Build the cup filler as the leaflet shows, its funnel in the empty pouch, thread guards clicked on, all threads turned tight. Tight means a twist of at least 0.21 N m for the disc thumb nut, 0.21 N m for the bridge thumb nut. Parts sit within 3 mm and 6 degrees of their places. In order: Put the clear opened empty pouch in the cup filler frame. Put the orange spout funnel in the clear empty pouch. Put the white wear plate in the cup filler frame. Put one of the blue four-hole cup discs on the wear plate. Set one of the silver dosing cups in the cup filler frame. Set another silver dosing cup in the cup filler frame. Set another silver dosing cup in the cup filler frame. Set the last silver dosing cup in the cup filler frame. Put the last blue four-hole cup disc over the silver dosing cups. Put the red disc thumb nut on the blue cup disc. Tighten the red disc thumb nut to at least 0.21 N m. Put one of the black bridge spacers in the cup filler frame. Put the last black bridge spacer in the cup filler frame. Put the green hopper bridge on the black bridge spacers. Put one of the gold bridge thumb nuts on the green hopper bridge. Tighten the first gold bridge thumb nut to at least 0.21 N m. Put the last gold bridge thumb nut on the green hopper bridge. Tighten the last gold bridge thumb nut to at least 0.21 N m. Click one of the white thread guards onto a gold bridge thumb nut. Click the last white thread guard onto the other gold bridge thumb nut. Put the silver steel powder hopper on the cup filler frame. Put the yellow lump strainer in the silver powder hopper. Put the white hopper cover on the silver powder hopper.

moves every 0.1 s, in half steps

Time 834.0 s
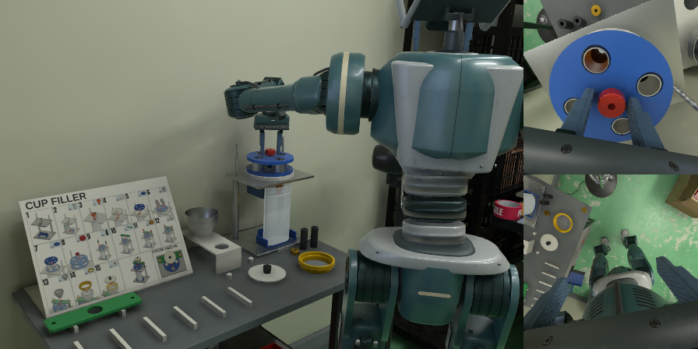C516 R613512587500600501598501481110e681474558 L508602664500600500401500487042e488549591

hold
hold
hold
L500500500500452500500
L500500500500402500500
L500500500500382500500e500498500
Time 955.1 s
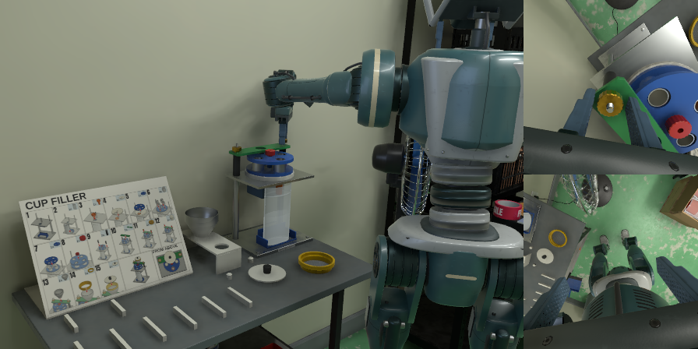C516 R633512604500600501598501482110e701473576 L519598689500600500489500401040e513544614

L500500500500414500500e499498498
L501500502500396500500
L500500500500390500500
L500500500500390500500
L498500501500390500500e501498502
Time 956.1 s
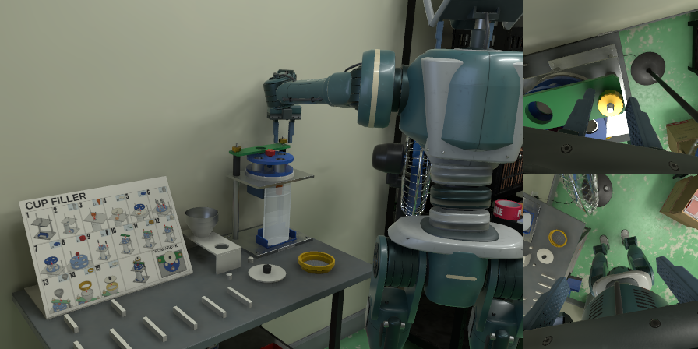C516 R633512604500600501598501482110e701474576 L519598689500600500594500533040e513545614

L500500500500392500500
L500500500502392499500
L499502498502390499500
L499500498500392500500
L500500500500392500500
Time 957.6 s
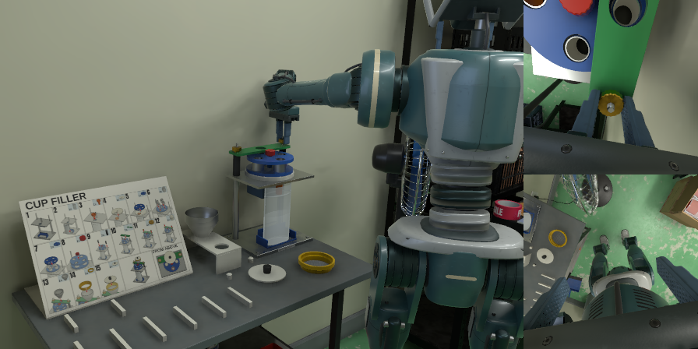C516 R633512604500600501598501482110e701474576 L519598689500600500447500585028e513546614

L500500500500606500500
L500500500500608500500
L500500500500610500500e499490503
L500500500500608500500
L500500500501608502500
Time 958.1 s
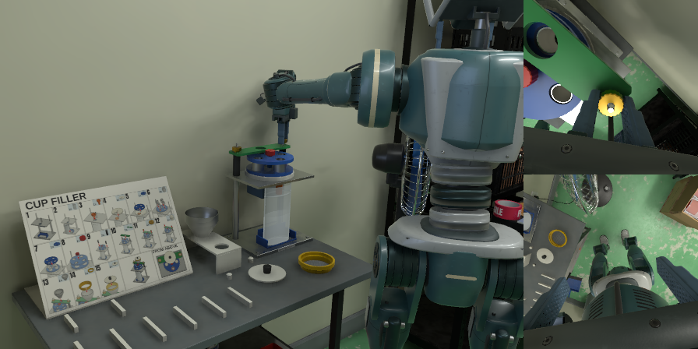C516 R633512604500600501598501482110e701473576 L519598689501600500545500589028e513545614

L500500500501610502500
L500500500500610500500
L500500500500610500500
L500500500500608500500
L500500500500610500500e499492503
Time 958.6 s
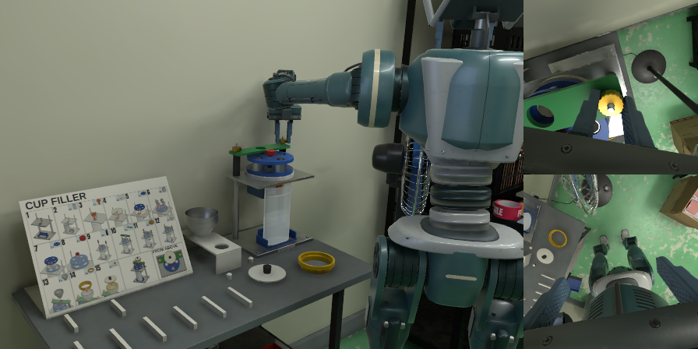C516 R633512604500600501598501482110e701473576 L519598689501600500600499508028e513545614

L500500500500610500500
L500500500500610500500
L500500500501608502500
L500500500501610502500
L500500500500610500500e499492498
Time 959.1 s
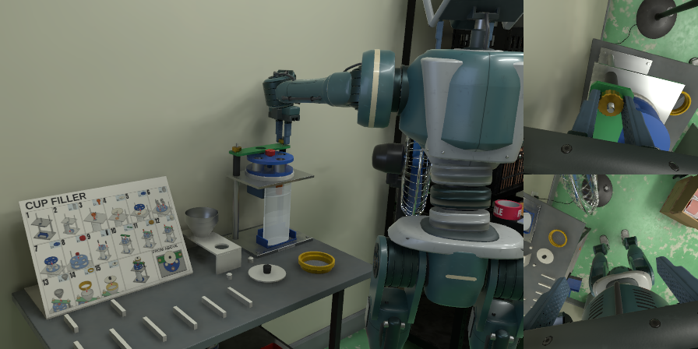C516 R633512604500600501598501482110e701474576 L519598689501600500558500418028e513544614

L500500500500608500500
L500500500501608502500
L500500500501604502512
L500500500500564500500
hold
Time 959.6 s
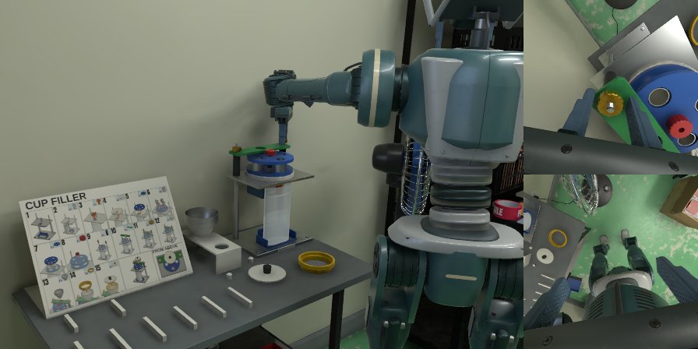C516 R633512604500600501598501482110e701473576 L519598689500600500482500402040e513544614

hold
L500500500500500500500
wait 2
L500500500500454500500
L500500500500408500500
L500500500500392500500e499498498
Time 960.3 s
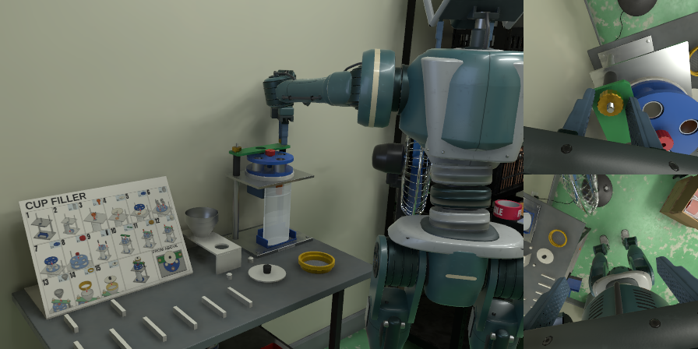C516 R633512604500600501598501482110e701473576 L519598689500600500525500403040e513544614

L500498500500392500500
L500498500500390500500
L500500500500390500500
L500500500500392500500
L500502500500392500500e499498498
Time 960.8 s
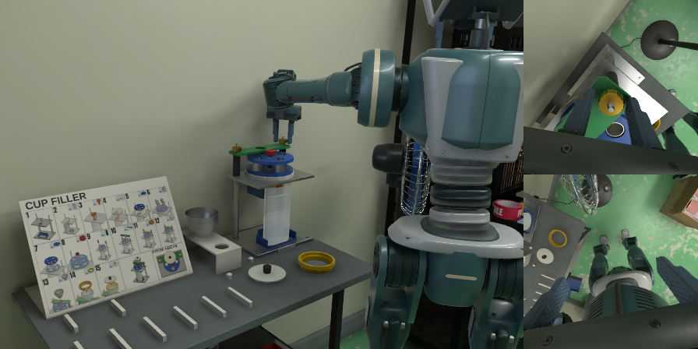C516 R633512604500600501598501482110e701473576 L519598689500600500596500471040e513545614

L500502500500390500500
L500498500500390500500
L500500500500392500500
L500500500500392500500
L500500500500390500500
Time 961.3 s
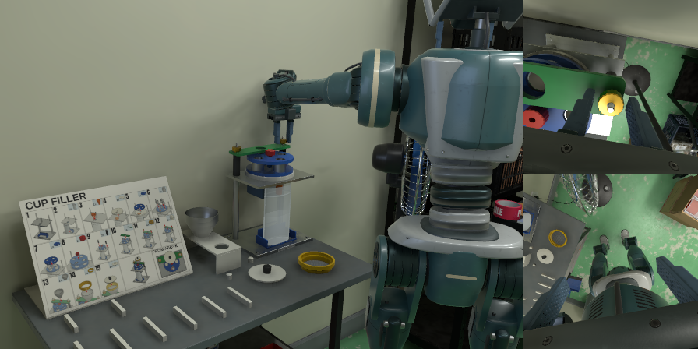C516 R633512604500600501598501482110e701473576 L519598689500600500574500567040e513545614

L500500500500390500500e499498498
L500500500502390499500
L498498501502392499500
L500500500500392500500
L500500500500392500500
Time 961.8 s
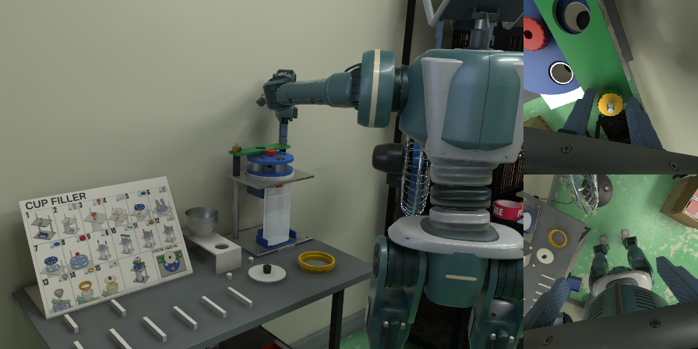C516 R633512604500600501598501482110e701474576 L519598689500600500481500598040e513546614

L500502500500390500500e500500500
L500500500500398500477
L500498500500436500500
hold
hold
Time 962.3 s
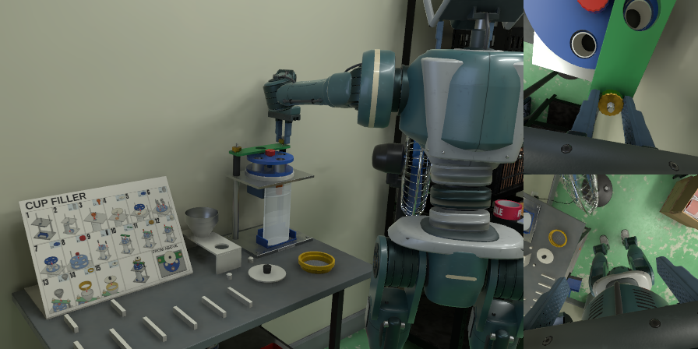C516 R633512604500600501598501482110e701474576 L519598689500600500429500571029e513546614

L500502500500508500500
L500502500500546500500
L500502500500586500500
L500502500500606500500
L500502500500610500500
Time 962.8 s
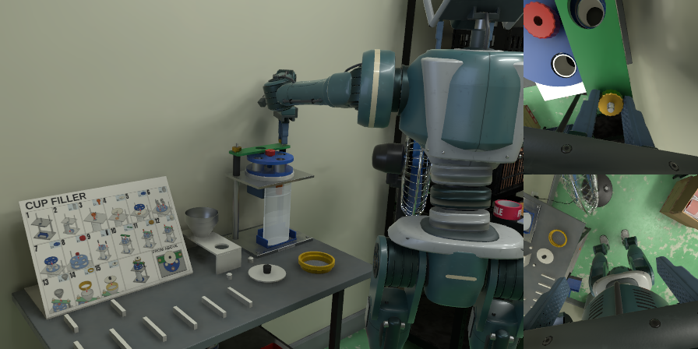C516 R633512604500600501598501482110e701474576 L519598689500600500485500599028e513546614

L500502500500608500500e498492501
L500502500500610500500
L500502500500608500500
L500502500500610500500
L500502500500610500500
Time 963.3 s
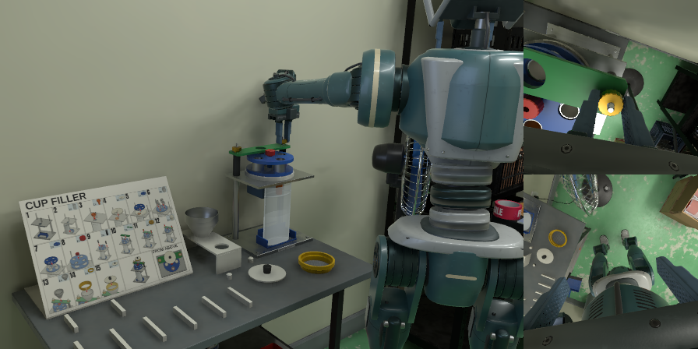C516 R633512604500600501598501482110e701473576 L519598689500600500577500563028e513545614

L500502500500610500500
L500502500500608500500e498492501
L500502500500608500500
L500500500500608500500
L500500500500608500500
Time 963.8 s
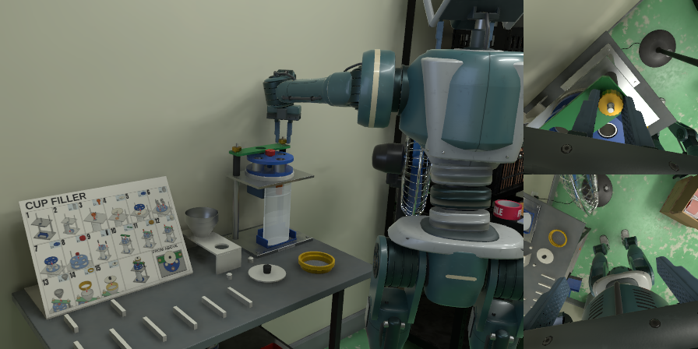C516 R633512604500600500598501482110e701474576 L519598689501600500595499468028e513544614

L500500500500610500500
L500500500500612500500
L500500500500610500500e499494498
L500500500500608500500
L500500500500608500500
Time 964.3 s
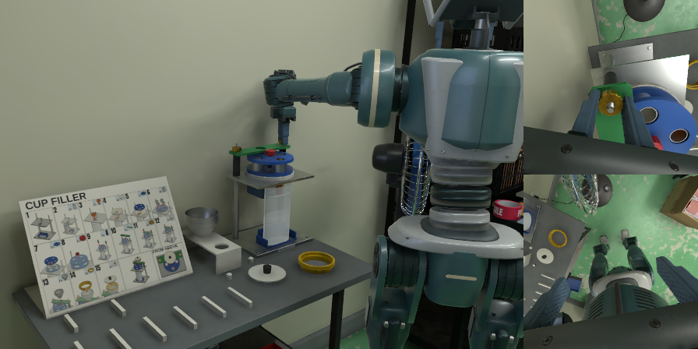C516 R633512604500600501598501482110e701473576 L519598689500600500521500402028e513544614

L500500500500604500512
L500500500500564500500
hold
hold
L500500500500500500500
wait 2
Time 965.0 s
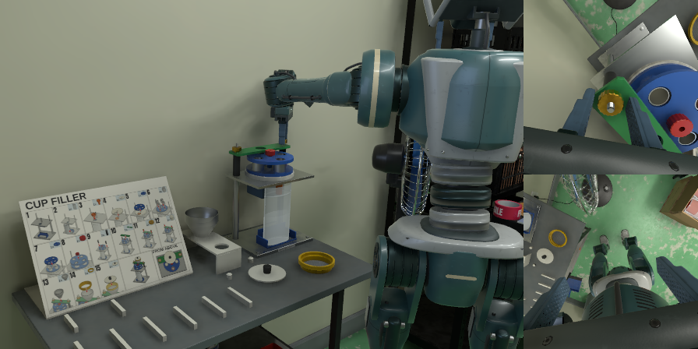C516 R633512604500600501598501482110e701473576 L519598689500600500482500402040e513544614

L500500500500454500500
L500500500500408500500e498496497
L500500500500394500500
L500500500500392500500
L500502500500392500500
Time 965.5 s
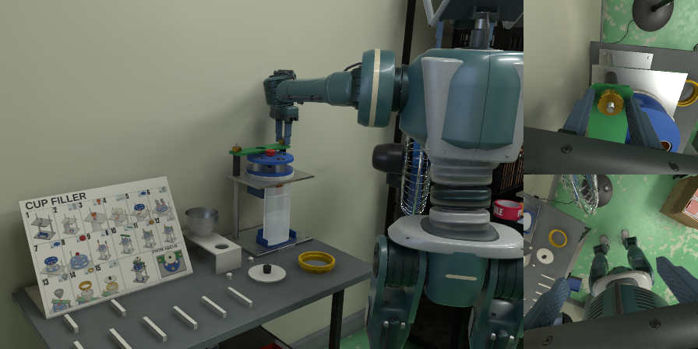C516 R633512604500600501598501482110e701473576 L519598689500600500562500421040e513544614

L500500500500392500500
L500500500500392500500
L500500500500390500500e499500498
L500500500500390500500
L500498500500392500500
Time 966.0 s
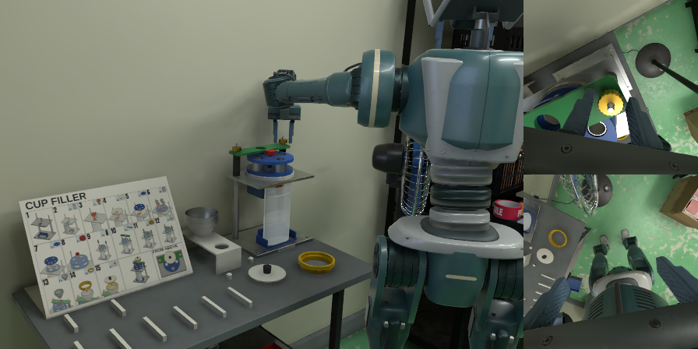C516 R633512604500600500598501482110e701474576 L519598689500600500599500512040e513545614

L500500500500392500500
L500500500500392500500e500498500
L500500500500390500500
L500500500500390500500
L500502500500390500500
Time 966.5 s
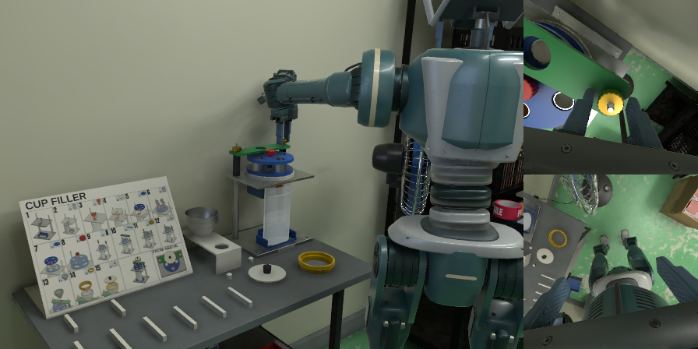C516 R633512604500600501598501482110e701473576 L519598689500600500541500591040e513545614

L500500500500390500500
L500500500500392500500e500498500
L500500500502392499500
L500498500502390499500
L500500500500398500477
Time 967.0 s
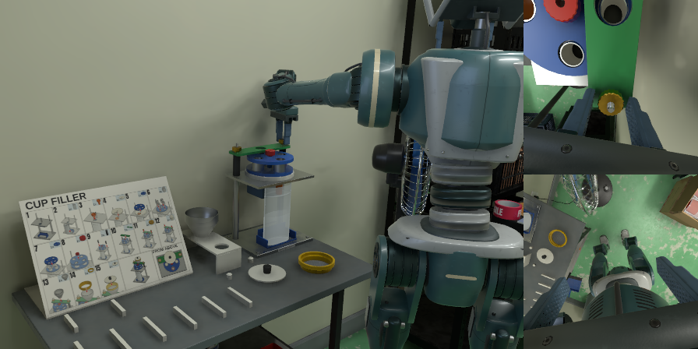C516 R633512604500600501598501482110e701473576 L519598689500600500443500582040e513546614

L500500500500436500500
L500500500500478500500
hold
L500500500500508500500
L500500500500546500500
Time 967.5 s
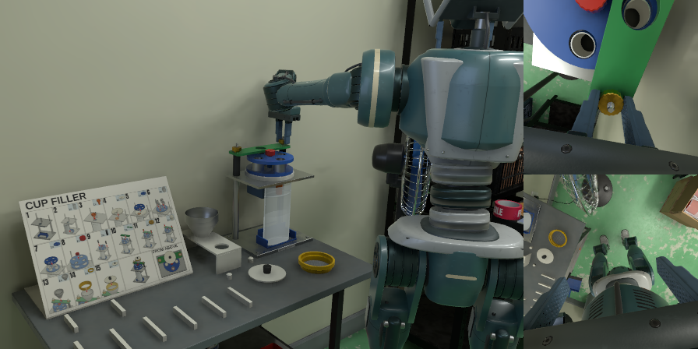C516 R633512604500600501598501482110e701473576 L519598689500600500434500575028e514547614

L500500500500588500500e497492499
L500500500500606500500
L500500500500608500500
L500500500500608500500
L500500500500608500500
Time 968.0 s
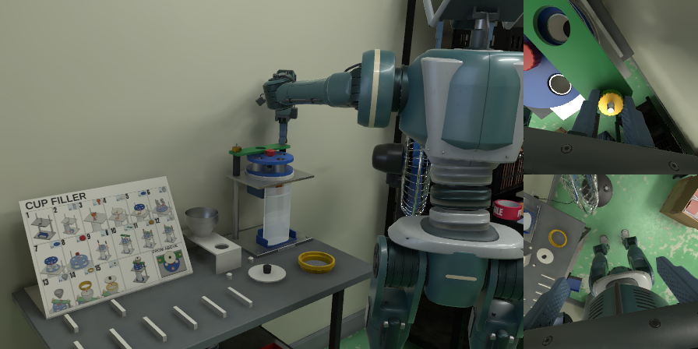C516 R633512604500600501598501482110e701474576 L519598689500600500526500597028e513546614

L500500500500610500500
L500500500500610500500e499492503
L500500500500610500500
L500500500500608500500
L500500500500610500500
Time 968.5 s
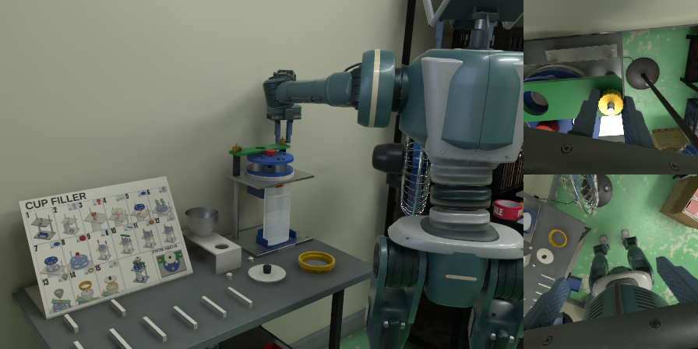C516 R633512604500600501598501482110e701473576 L519598689501600500596499527028e513545614

L500500500500610500500
L500500500500608500500
L500500500500610500500e498492497
L500500500500608500500
L500500500500610500500
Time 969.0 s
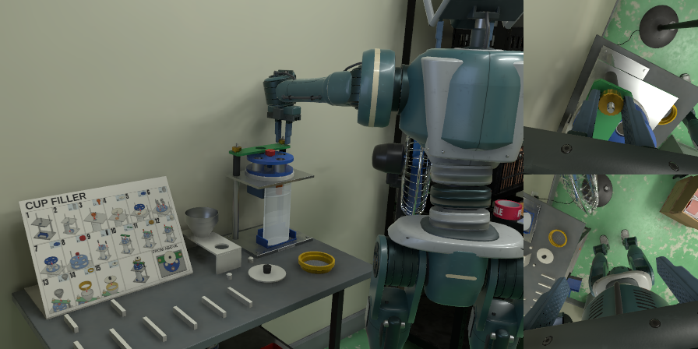C516 R633512604500600501598501482110e701473576 L519598689500600500573499432028e513544614

L500500500500610500500
L500500500500608500500
L500500500500608500500
L500498500500602500512e498490501
L500498500500564500500
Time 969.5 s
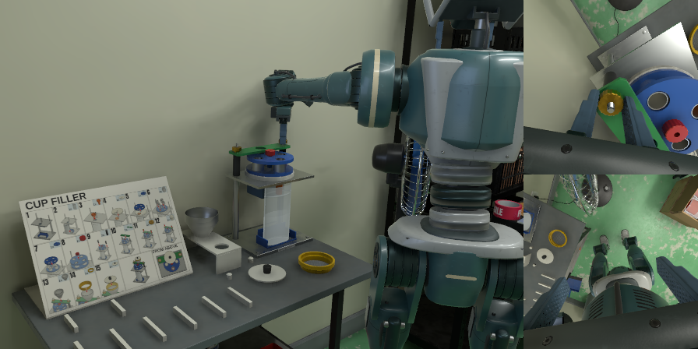C516 R633512604500600500598501481110e701474576 L519598689500600500486500401034e513543614

L500498500500522500500
hold
hold
hold
L500502500500454500500
L500502500500408500500
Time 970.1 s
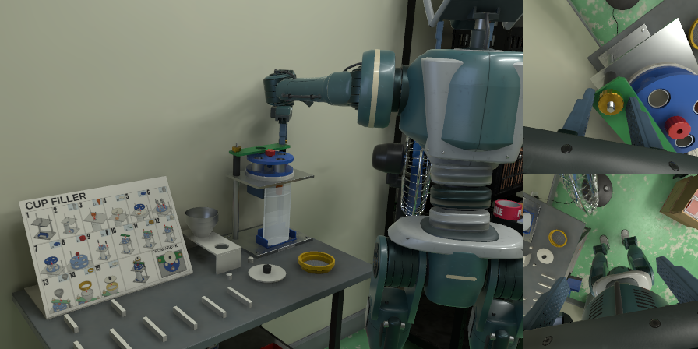C516 R633512604500600501598501482110e701474576 L519598689500600500496500400040e513543614

L500500500500394500500
L500500500500392500500
L500500500500392500500
L500500500500390500500e499498498
L500500500500390500500
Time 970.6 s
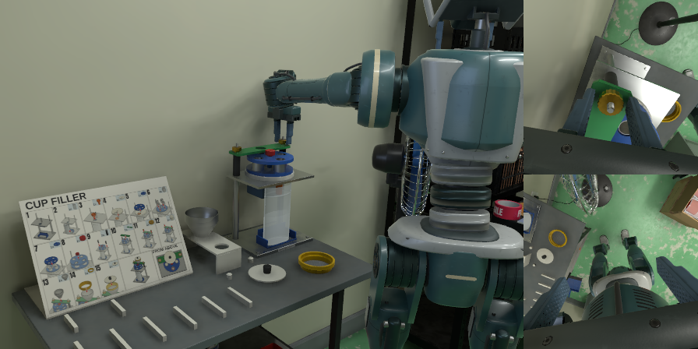C516 R633512604500600501598501482110e701474576 L519598689500600500582500443040e513544614

L500498500500390500500
L500500500500390500500
L500500500500390500500
L500502500500390500500e500500500
L500500500500390500500
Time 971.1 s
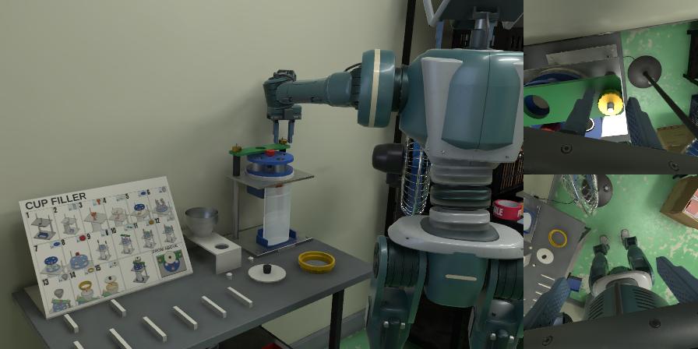C516 R633512604500600501598501482110e701473576 L519598689500600500591500542040e513545614

L500498500500392500500
L500500500500392500500
L500500500500390500500
L500500500500392500500e500498500
L500500500500390500500
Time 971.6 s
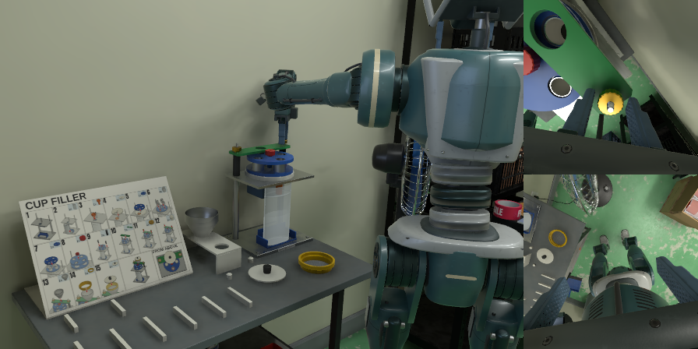C516 R633512604500600501598501482110e701473576 L519598689500600500511500599040e514545614

L500500500502392499500
L500500500502390499500
L499500498500398500477
L500500500500436500500
hold
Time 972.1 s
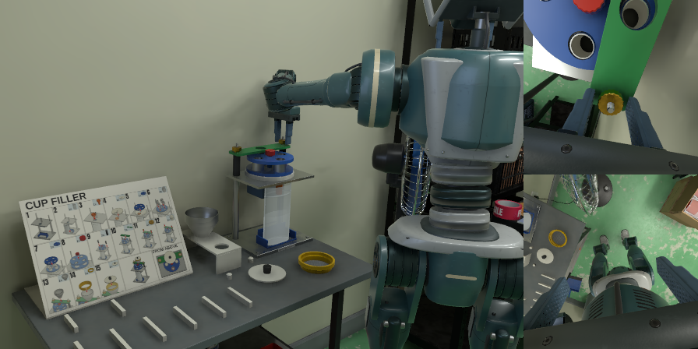C516 R633512604500600501598501482110e701473576 L519598689500600500430500571040e513547614

hold
hold
hold
hold
hold
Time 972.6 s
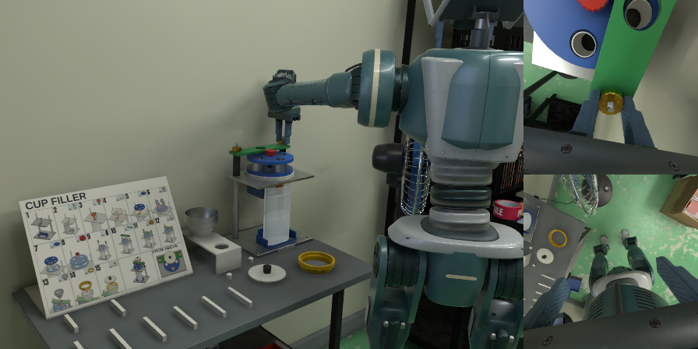C516 R633512604500600501598501482110e701473576 L519598689500600500429500571028e514547614

L500500500500508500500
L500500500500546500500e498492501
L500500500500586500500
L500500500500604500500
L500500500500608500500
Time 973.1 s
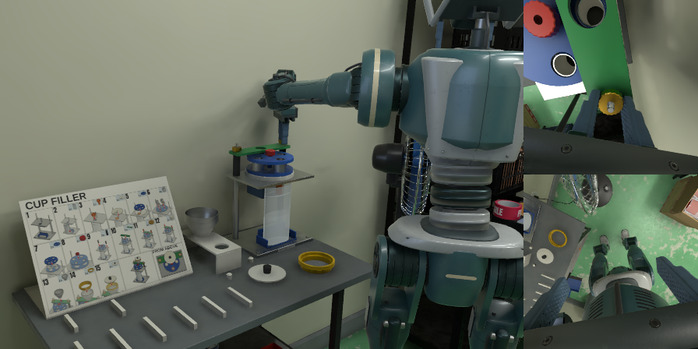C516 R633512604500600501598501482110e701473576 L519598689501600500485500599028e513546614

L500500500500610500500
L500500500500608500500
L500500500501608502500e497494499
L500500500501610502500
L500500500500610500500
